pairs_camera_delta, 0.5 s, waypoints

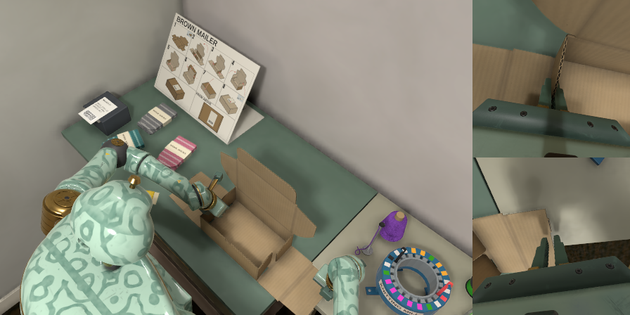R 270 411 1231, -7 56 83, 73 59 -34, 12. L -46 168 1432, 37 25 90, 69 57 -44, 3. Base. Camera 1258, 0 -62 -79

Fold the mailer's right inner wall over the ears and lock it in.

R: position x=+18 y=+17 z=+2 rotation rx=-5.8 ry=+2.7 rz=-5.4 | L: position x=-1 y=+3 z=+7 rotation rx=+1.0 ry=-0.1 rz=-0.5 grip=-3 | base forward=+0 left=+0 turn_left=+0.0
